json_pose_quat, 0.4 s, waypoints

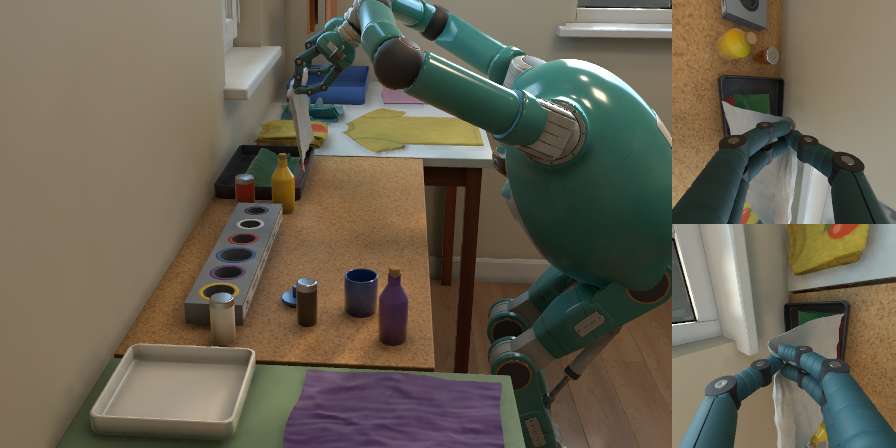R 628 -154 252, 67 4 -74, -74 -5 -67, 0, tips 0 -10 144, 12 2 146, -12 3 145. L 612 54 251, 68 5 -74, 73 6 68, 0, tips 0 11 144, 12 -1 145, -12 -2 146. Base. Camera 260 1877 663, 14 -92 -37, -99 -15 0
{"right": {"position": [0.628, -0.154, 0.252], "rotation": [0.263, -0.682, 0.635, -0.248], "gripper": 0.000, "thumb": [0.000, -0.010, 0.144], "index": [0.012, 0.002, 0.146], "middle": [-0.012, 0.003, 0.145]}, "left": {"position": [0.612, 0.054, 0.251], "rotation": [0.248, 0.633, 0.684, 0.266], "gripper": 0.000, "thumb": [0.000, 0.011, 0.144], "index": [0.012, -0.001, 0.145], "middle": [-0.012, -0.002, 0.146]}, "base": [0.000, 0.000, 0.000]}

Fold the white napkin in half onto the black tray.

{"right": {"position": [0.651, -0.150, 0.231], "rotation": [0.271, -0.679, 0.633, -0.255], "thumb": [0.000, 0.001, 0.140], "index": [0.012, -0.006, 0.142], "middle": [-0.012, -0.004, 0.142]}, "left": {"position": [0.633, 0.058, 0.231], "rotation": [0.256, 0.630, 0.680, 0.274], "thumb": [0.000, 0.000, 0.139], "index": [0.012, 0.006, 0.142], "middle": [-0.012, 0.007, 0.142]}}
